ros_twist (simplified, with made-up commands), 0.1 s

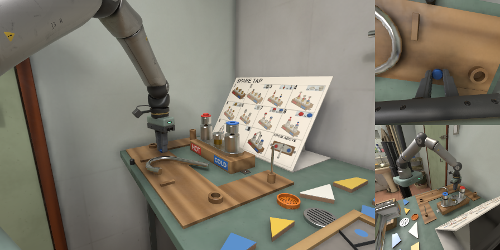R 635 165 25, 0 0 -100, 24 97 0, 20. Base. Camera 76 -345 285, 80 56 -23, 56 -82 -4

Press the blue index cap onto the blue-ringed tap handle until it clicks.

twist: {linear: {x: 0.000, y: 0.000, z: 0.004}, angular: {x: 0.00, y: 0.00, z: 0.00}}
gripper: {position: 0.010}
cmd_vel: {linear: {x: 0.000, y: 0.000}, angular: {z: 0.00}}
